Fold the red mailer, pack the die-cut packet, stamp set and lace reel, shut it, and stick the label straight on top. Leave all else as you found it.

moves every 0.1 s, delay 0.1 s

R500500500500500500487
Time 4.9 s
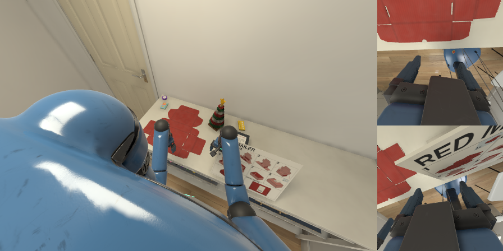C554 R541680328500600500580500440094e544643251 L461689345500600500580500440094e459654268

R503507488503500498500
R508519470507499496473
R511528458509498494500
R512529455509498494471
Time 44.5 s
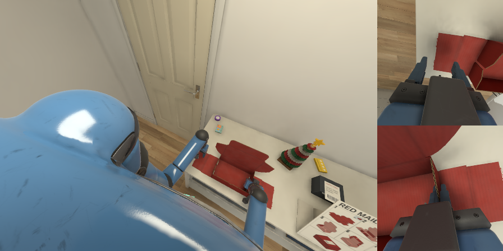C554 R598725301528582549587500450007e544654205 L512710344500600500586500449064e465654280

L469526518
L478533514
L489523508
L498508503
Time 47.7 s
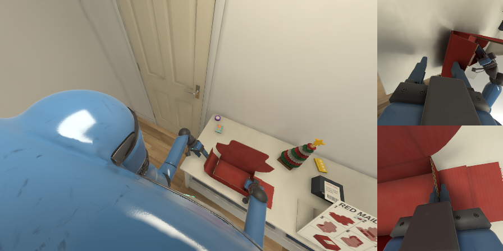C554 R599725301528582549587500450007e544654206 L524708336557577470567436462064e463654281

L537490485505495498500
R501509500501501500500 L536496486506495498500
L534501488507494500500
L529505491510494503500
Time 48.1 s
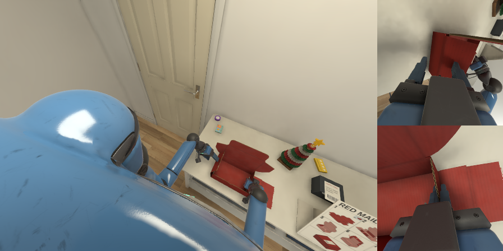C554 R599725301528582549586501450007e544654206 L539704329560577480568437461064e461654275

L524509494513494505500
L520512497515494507500
L516515499516494509500
L512517501516495509500
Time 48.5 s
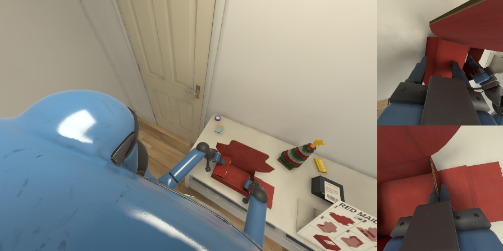C554 R599725301528582549586500450007e545654205 L549708326554584502576452456064e458654272

L509519503516496509494
L505519504515497510500
L503519505515498510486
L501516506515498511500
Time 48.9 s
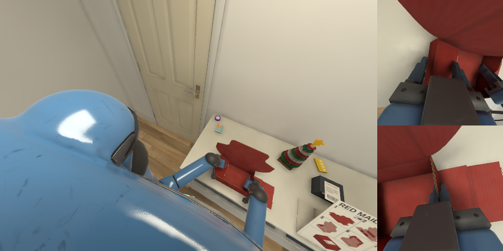C554 R599725301528582549586501450007e545654206 L552715327541587526584474452065e459654273

L499513507514499512479
L497511509513499512500
L496510511511500512490
L493508511509500512500
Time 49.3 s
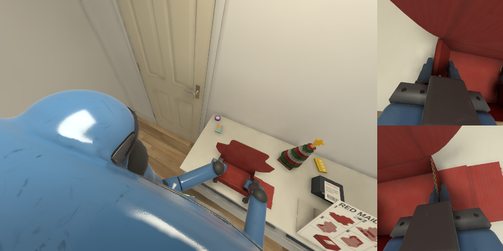C554 R599725301528582549586500449007e545654206 L550720330525585546587502450030e463654275

L492504509507500510500
L494502505503500506500
hold
hold
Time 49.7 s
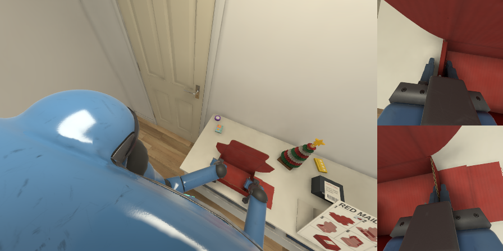C554 R598725300528582549586500449007e544654205 L547721332517584552586513451030e464654275

L501501501500500501476
hold
hold
hold
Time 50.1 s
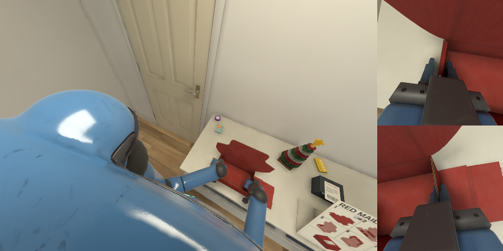C554 R598725300528582549586500449007e544654205 L547721332516584552586514451029e465654275

hold
hold
hold
hold
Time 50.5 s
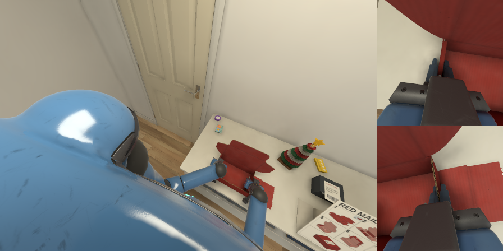C554 R599725301528582549586501450007e544654206 L548721332519584551586511450016e464654275

hold
L499507502502499503505
L499510502
L499512502
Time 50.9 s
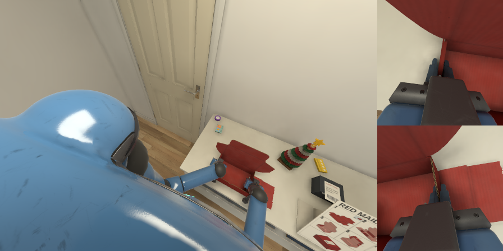C554 R599725301528582549586500450007e545654206 L548721332519584550586510450016e464654275

L499515502502499504510
L498517503
L502509504
L502510504
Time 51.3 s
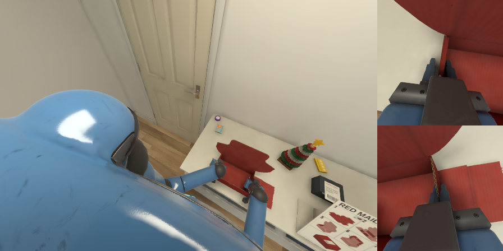C553 R599725301528582549586500450007e545654206 L547724332517585550586512450026e465654276

hold
L502511504502499501490
R501509500501500499516 L503512504
R501505500 L503513504
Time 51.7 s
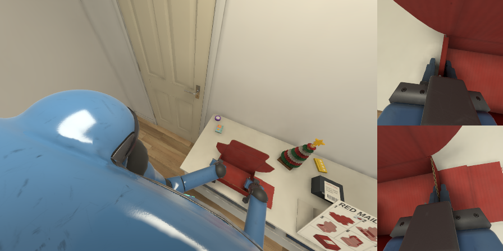C553 R599725301528582549586500450007e545654206 L547724332517585550585513450026e466654276

R501501500 L503514504
L502514505
R501500501 L501516505
L501517505
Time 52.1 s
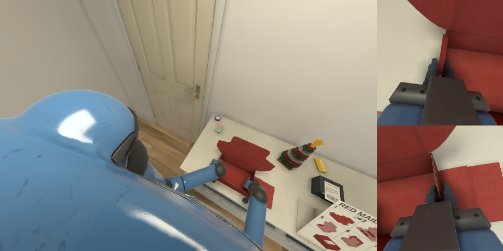C553 R599724301529582549586500450023e545654206 L548724331518586548585512449019e466654276

L501518505504498501496
hold
R503503502
L501517505504498501490
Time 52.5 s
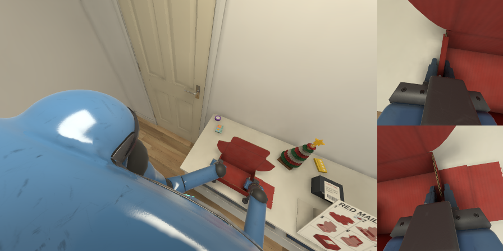C553 R599724301529582550586500450023e545654206 L548725332517586548585511449018e467654277

L501518505
R500493496 L500518506505499502500
R494476486
R490464479
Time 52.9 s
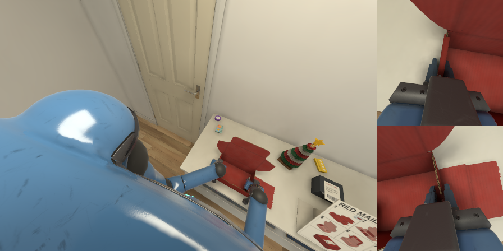C553 R598721298529582550586500450023e544654204 L548725332518586548586510450017e466654276

R489461477499500501500
R499467478495500503508
R515478479489500506500
R527490482485500509517
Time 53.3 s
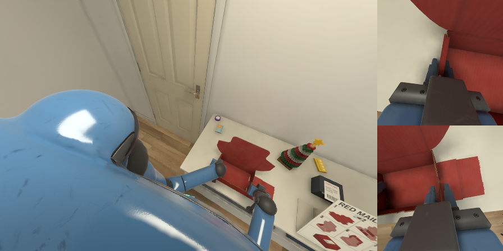C553 R595705288527585546586500450023e538652194 L548725332518586548586510450017e467654277

R533498486484499510500
R535505489484499509527
R536510493484500509500
R538516496484500509537
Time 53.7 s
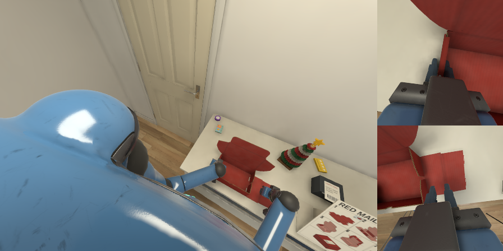C553 R607705280514596525587500450025e543654206 L548725332518586548586510450017e466654276

R540522500484500509500
R537530503486500508518
R530538502489500506500
R520533501493500503500
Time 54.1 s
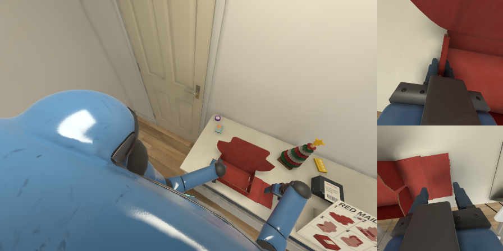C553 R622715279502600504587501451065e561652222 L548725331518586548586510450017e466654276

R510516501
R504505502
hold
hold
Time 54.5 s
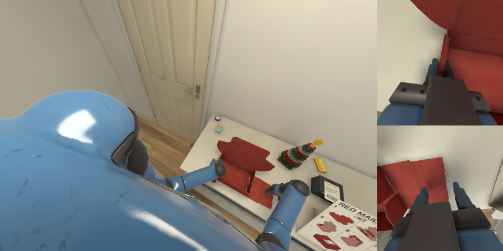C553 R626721279500600500587500450065e567650227 L548725332518586548586510450017e466654277

hold
hold
R503504504
R505505505
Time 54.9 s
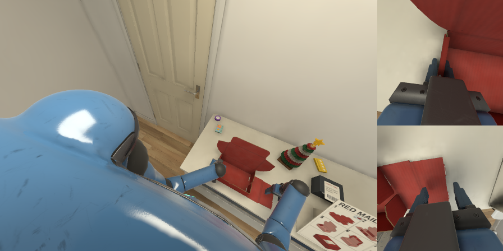C553 R626721279501600500587500450065e567650227 L548725332518586548586510450017e466654277

hold
hold
hold
L501510505
L500504506
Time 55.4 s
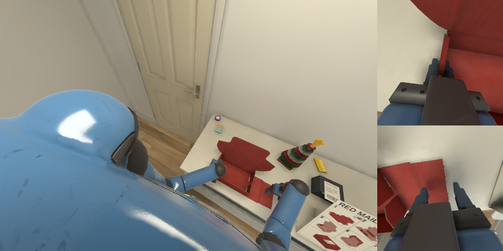C553 R626722279500600500587500450065e568650228 L548725332518586548586510450017e466654277

L496502508
R501501501 L491502510
L482502512
L474503514
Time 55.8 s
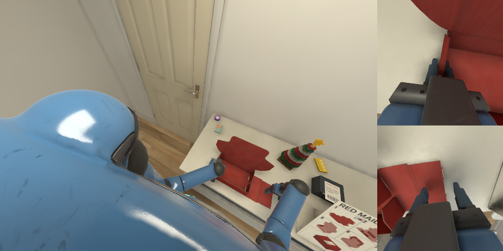C554 R625722278500600500587500450065e566650226 L544724333518586548586509451017e461654274

L472503516
L474503517
L479503514
L486504509
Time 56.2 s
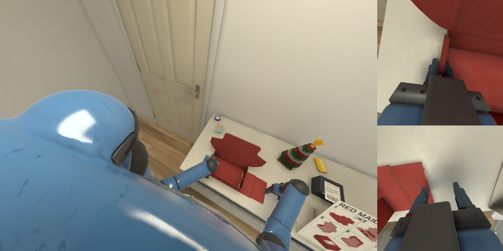C554 R626722279500600500587500450065e567650227 L536724338518586548587509451017e458654272

L492506506
L495508504
hold
hold
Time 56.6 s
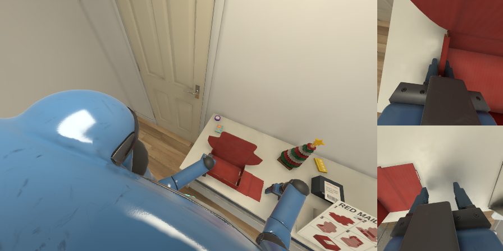C554 R625722279500600500587500450065e566650227 L532725340517586548587510451017e456654272

hold
R502511505500500501497
R503520508
R500517507500499500500
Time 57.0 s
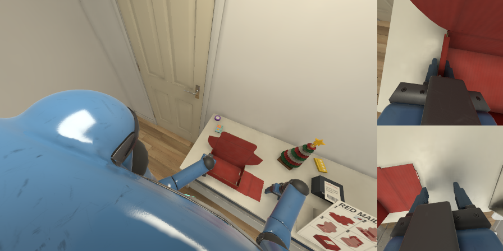C554 R626725280499600500587501450065e569649229 L533725340517586548587510451017e457654272

R497510505
R494506505
R492506506
R493504505
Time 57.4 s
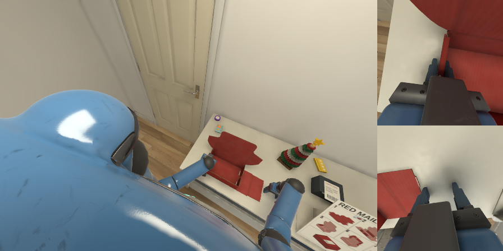C553 R626728282500600500587500451059e569649230 L533725341517586548587510451017e457654273

R496502503
R496499503503501506500
R496496503507500512500
R494493504509500516500
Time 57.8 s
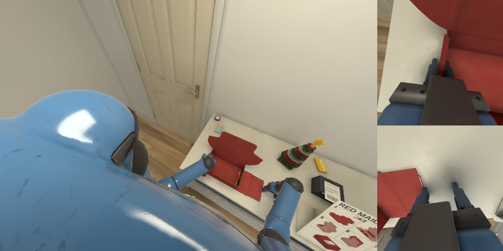C554 R624727282497600502587503451061e569649230 L533725340517586547587510451017e457654272

R492490505509500517500
R489490506509500517500
R487492508509500516500
R485495509509499516500
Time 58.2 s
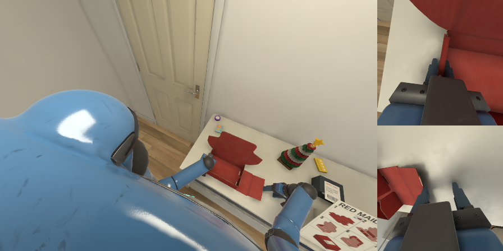C554 R622724284474595515583530453060e574647230 L532725341517586548587510451017e456654272

R482497510509499516500
R480499510507500515500
R479499510506500512500
R485490510506500509500
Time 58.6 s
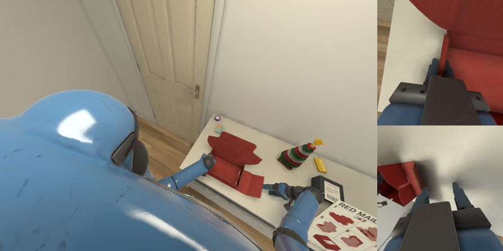C554 R615721288451583527572556459061e581644231 L532725341517586548587510451017e457654272

R486483508505500508500
R485479509
R482479512501500502500
R476480516501501500500
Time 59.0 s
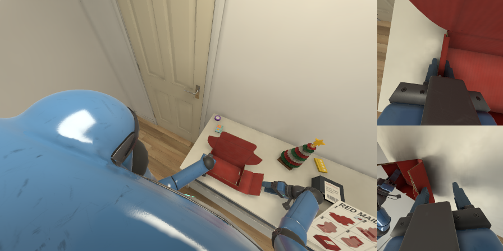C554 R609714291445577532567564462061e578646230 L532725340517586548587510451017e457654272

R470481520502502499500
R467485522503503498500
R468490523504504498500
R470496523505505496500
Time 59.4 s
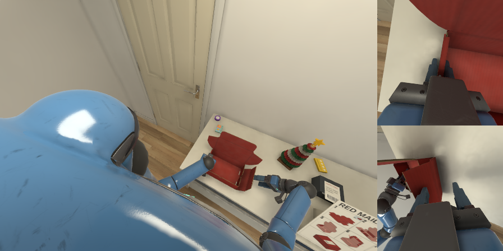C554 R597706298447577536567564462062e568650227 L532725340517586548587510451017e457654272

R472501522504506493500
R477505520503507489500
R483509518502507486500
R488512515502506484500
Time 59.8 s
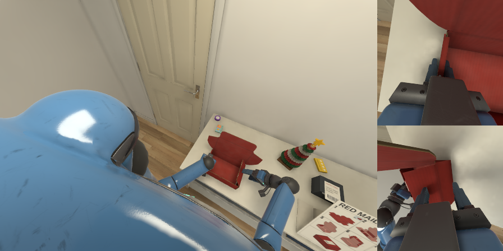C554 R585705307459580544570559460061e557653222 L532725341517586548587510451017e457654272

R491515513501505482500
R495518511501504482500
R498519509500504482497
R501519506500504481500
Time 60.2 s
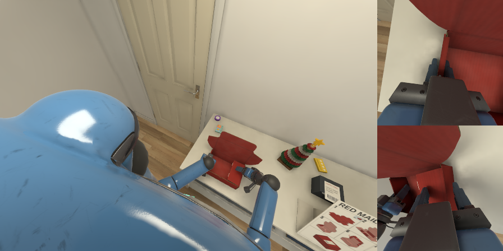C554 R581712312487587548581537455062e549654215 L533725340517586548587510451017e457654272

R503518504500503481488
R505515502499502482500
R507511502498501482476
R510510501497501483500
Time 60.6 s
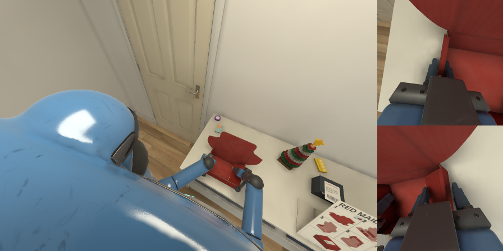C554 R581718314511587548586516452051e547654212 L533725340517586548587510451017e457654272

R512509501496500484492
R512506499495500486500
R512503497495500489500
R510503496496500493474
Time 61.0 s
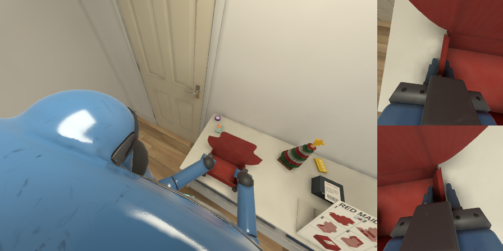C554 R585721313531584544587493451033e547654213 L533725340517586548587510451017e457654272

R508504497497501497500
hold
hold
hold
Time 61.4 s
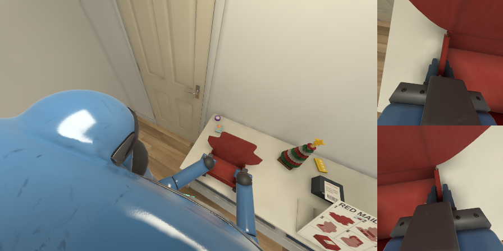C554 R587720313535584542587488452016e547654213 L533725341517586548587510451017e457654272

hold
R504509499498500498505
R504513499
R504516499
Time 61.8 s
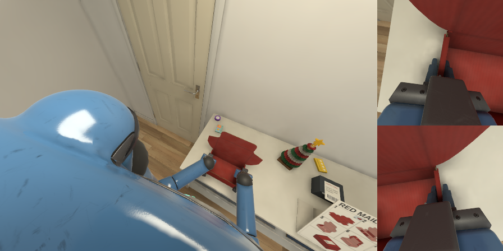C554 R587720313534584543587489452016e547654213 L533725341517586548587510451017e458654272

R504519499497501497510
R504520499497501498492
R504519498497501498497
R504517498496500498500
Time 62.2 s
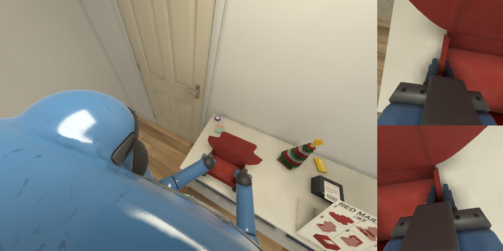C553 R587722314534583543587490451018e548654214 L533725341517586548587510451017e458654273

R503517498
R503512500498501498490
R504512500
R504513501
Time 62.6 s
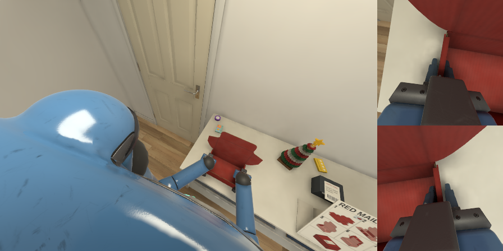C553 R587724313535585540587487452026e548654215 L533725341517586548587510451017e458654273

R503514501
R504515501
R504517501501500498500
R504518501501500498496
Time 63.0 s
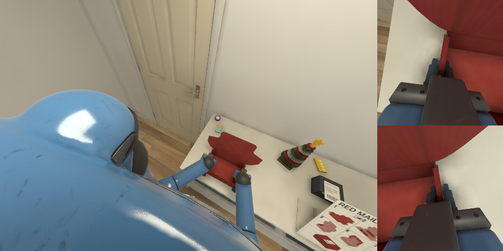C553 R587725313535585540587487452019e548654216 L533725341517586548587510451017e458654273

R504520501501500498490
hold
hold
hold
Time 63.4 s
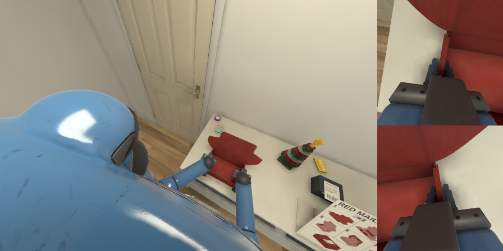C553 R587725314534585540587487452019e549654217 L533725342517586548587510451017e459654274

hold
hold
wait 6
R504513501 L498505503
R504506501501499496512 L498503503506501502514
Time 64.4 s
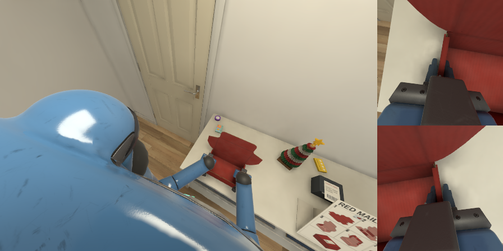C553 R587725313534585540586489451018e548654216 L533725341517586548587510451017e458654273

R504505501
hold
hold
hold
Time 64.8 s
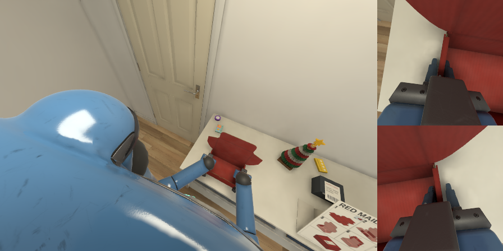C554 R587724313535585540586487451030e548654214 L533724341517586548587511451025e457654272

R502507500500500499500
R501503499 L499502500
R493486491 L495484489
R484465481 L491464477
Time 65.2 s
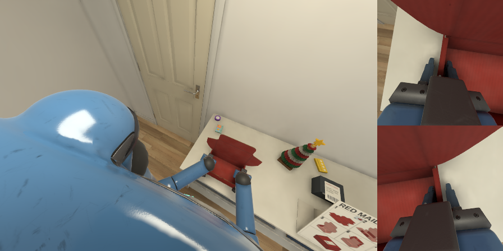C554 R586723311536585539586486452030e547654214 L531723339515585550586513451031e456654271

R479451476 L488451472502499499500
R479448476 L483451478500496499506
R485446483 L474468504498488498500
R492449491 L467488531497481497512
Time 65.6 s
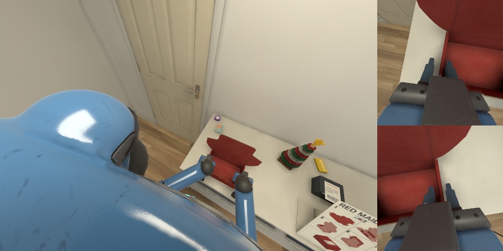C553 R578699302536584541586486451030e545654200 L523703333513585551590512458031e445653267

R497470498 L465501546496478497500
L465506550496478497518
R500500501 L465507549497478498500
L464506548497478498506
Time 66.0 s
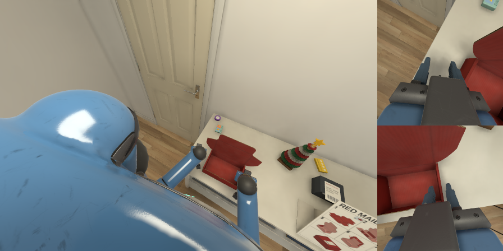C554 R576691300536584540586486451030e544654198 L509704349502587549599506485049e449653264

L464505547497478497500
L464505547497478497506
L464505548496478497500
L465506548496478497506
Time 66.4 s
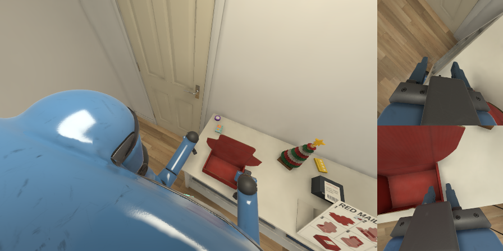C554 R577691300536584540586486451030e544654199 L494707370490590542598502517061e460654274

L465506548497478498500
L465506548497478498506
R500500500 L465505547496478497500
L467504543497480497500
